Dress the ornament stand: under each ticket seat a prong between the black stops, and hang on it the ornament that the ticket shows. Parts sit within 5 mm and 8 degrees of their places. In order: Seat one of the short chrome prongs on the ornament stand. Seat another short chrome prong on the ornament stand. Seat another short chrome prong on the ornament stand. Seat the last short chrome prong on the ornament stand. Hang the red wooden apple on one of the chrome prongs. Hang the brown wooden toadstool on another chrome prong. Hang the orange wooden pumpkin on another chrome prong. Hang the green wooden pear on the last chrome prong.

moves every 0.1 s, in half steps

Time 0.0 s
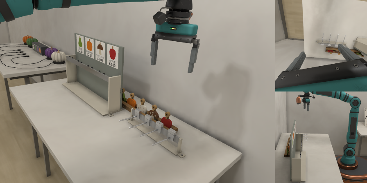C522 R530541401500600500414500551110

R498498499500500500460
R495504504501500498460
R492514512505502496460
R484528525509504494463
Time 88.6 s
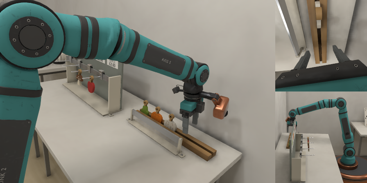C522 R562608428512599500560492579076

R478456526498462477500
R477458528500462478500
R477460528500462478500
R476464530500464478500
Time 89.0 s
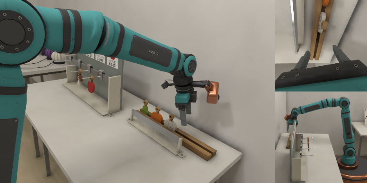C522 R559601434525597504538486591076

R476470530498464477500
R473474530500464478500
R473476530500462478500
R472478532500462478500
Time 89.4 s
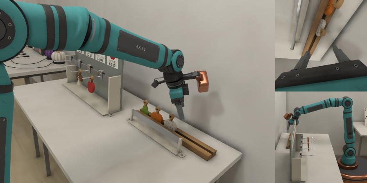C522 R554597439536593510514484598076

R471482534498462477500
R470486535500464478500
R467490536499464480500
R469492537499464480500
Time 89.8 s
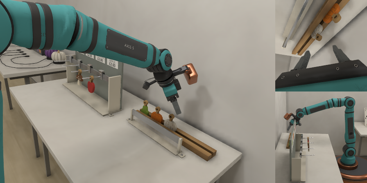C522 R549595446545587519488485598076

R468496539498462477500
R466498538500462478500
R463502538500462478500
R464508541500462478500
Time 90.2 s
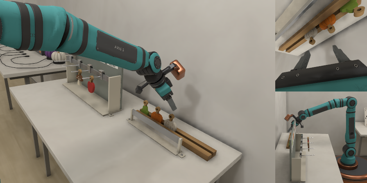C522 R543595453551581529464490593076

R464512541500462478500
R464512541499464480500
R464512537499468483500
R470512531500472486500
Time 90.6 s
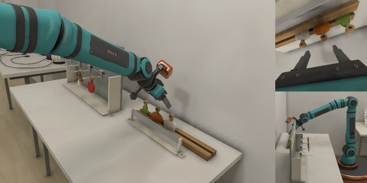C522 R537598461553575540443497582076

R475512524500478488500
R482508517501484491500
R488504511500490496500
hold
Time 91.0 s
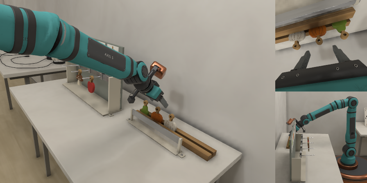C522 R534600464553572545435500576076

R497500501
R498498499501500498500
hold
hold
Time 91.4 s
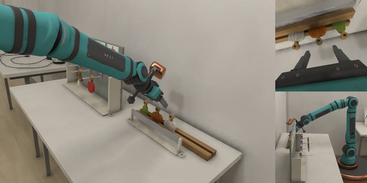C522 R534600464553571545435500576076

R498498499500500500500
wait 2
R498508499500500500472
R498520499
R501534498
R501540498
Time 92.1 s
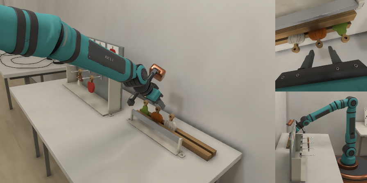C522 R534603464553572545435500576048

R499536497
R497528498
hold
R498504499
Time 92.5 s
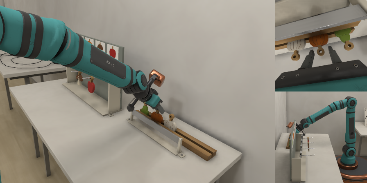C522 R534609464553571545435500576048

hold
hold
R499498497500500500460
R499498497500500500460
R498498499500500500460
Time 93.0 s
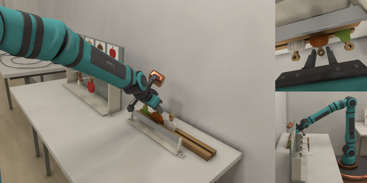C522 R534609464553572545435500576023

R500496500500500500477
hold
hold
R498498499
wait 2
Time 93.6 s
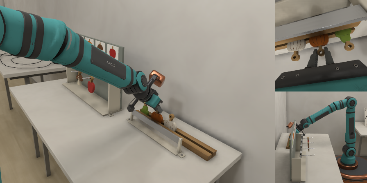C522 R534609464553572545435500576022

R498490499
R498476499
R497456498
R496436495
